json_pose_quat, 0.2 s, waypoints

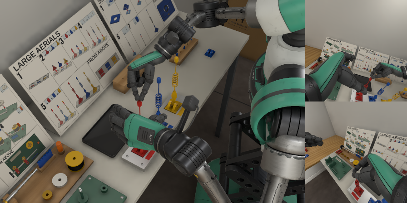R 443 115 284, -6 65 -76, 100 9 0, 0, tips 15 41 125, 17 52 126, 6 44 71, -9 40 62, -21 39 56. L 408 246 371, 21 -80 -57, -98 -14 -17, 96, tips 15 12 123, 21 -106 124, 4 -106 125, -13 -107 122, -28 -104 102. Base. Camera 259 802 1081, 13 -64 -76, -98 -20 0
{"right": {"position": [0.443, 0.115, 0.284], "rotation": [0.257, -0.632, -0.691, -0.237], "gripper": 0.000, "thumb": [0.015, 0.041, 0.125], "index": [0.017, 0.052, 0.126], "middle": [0.006, 0.044, 0.071], "ring": [-0.009, 0.040, 0.062], "little": [-0.021, 0.039, 0.056]}, "left": {"position": [0.408, 0.246, 0.371], "rotation": [0.245, 0.643, -0.609, 0.395], "gripper": 0.096, "thumb": [0.015, 0.012, 0.123], "index": [0.021, -0.106, 0.124], "middle": [0.004, -0.106, 0.125], "ring": [-0.013, -0.107, 0.122], "little": [-0.028, -0.104, 0.102]}, "base": [0.000, 0.000, 0.000]}

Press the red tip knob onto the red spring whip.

{"right": {"position": [0.444, 0.114, 0.272], "thumb": [0.015, 0.045, 0.123], "index": [0.018, 0.046, 0.124], "middle": [0.006, 0.044, 0.069], "ring": [-0.010, 0.040, 0.061], "little": [-0.021, 0.040, 0.055]}, "left": {"rotation": [0.244, 0.643, -0.608, 0.396]}}
